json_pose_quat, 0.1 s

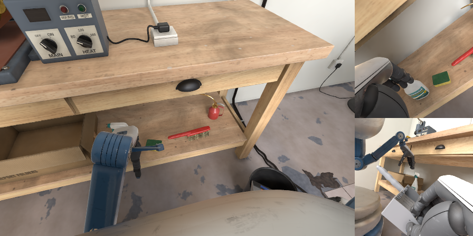R 116 -574 152, 6 69 -72, 66 52 55, 0, tips 22 63 173, 29 82 177, 6 80 176, -18 79 173, -39 83 155. L 506 55 312, 0 0 -100, -100 0 0, 136, tips 21 15 175, 30 -148 177, 6 -149 178, -18 -150 173, -40 -147 146. Head -14 48. Camera 129 -23 921, 65 -16 -75, -24 -97 0
{"right": {"position": [0.116, -0.574, 0.152], "rotation": [0.106, -0.337, -0.864, -0.359], "gripper": 0.000, "thumb": [0.022, 0.063, 0.173], "index": [0.029, 0.082, 0.177], "middle": [0.006, 0.080, 0.176], "ring": [-0.018, 0.079, 0.173], "little": [-0.039, 0.083, 0.155]}, "left": {"position": [0.506, 0.055, 0.312], "rotation": [0.000, -0.707, 0.707, 0.002], "gripper": 0.136, "thumb": [0.021, 0.015, 0.175], "index": [0.030, -0.148, 0.177], "middle": [0.006, -0.149, 0.178], "ring": [-0.018, -0.150, 0.173], "little": [-0.040, -0.147, 0.146]}, "head": [-0.244, 0.838]}

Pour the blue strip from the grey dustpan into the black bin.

{"right": {"position": [0.127, -0.581, 0.166], "rotation": [0.161, -0.352, -0.839, -0.384], "thumb": [0.020, 0.081, 0.165], "index": [0.028, 0.060, 0.167], "middle": [0.007, 0.068, 0.169]}, "left": {"rotation": [0.000, -0.707, 0.707, 0.001]}, "head": [-0.247, 0.839]}
